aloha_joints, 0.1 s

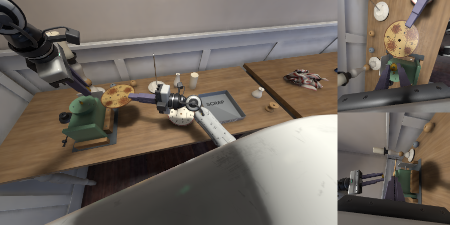R joints 6 16 -15 112 -105 43 40, 511 -8 181, 55 83 -7, -4 -5 -100, 1. L joints 91 33 -75 94 -103 95 156, 555 146 240, 31 -2 -95, -94 -13 -30, 25. Torso joints 355. Base. Head -22 54. Camera 138 -27 534, 54 -22 -81, -37 -93 0
[1.581, 0.582, -1.308, 1.646, -1.804, 1.662, 2.720, 0.20, 0.106, 0.278, -0.269, 1.947, -1.829, 0.751, 0.690, 0.01, 0.355, 0.000, 0.000, 0.000, -0.383, 0.944]

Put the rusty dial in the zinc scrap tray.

[1.582, 0.580, -1.309, 1.645, -1.804, 1.664, 2.721, 0.00, -0.010, 0.404, -0.136, 2.041, -1.719, 0.770, 0.678, 0.00, 0.355, 0.000, 0.000, 0.000, -0.383, 0.943]
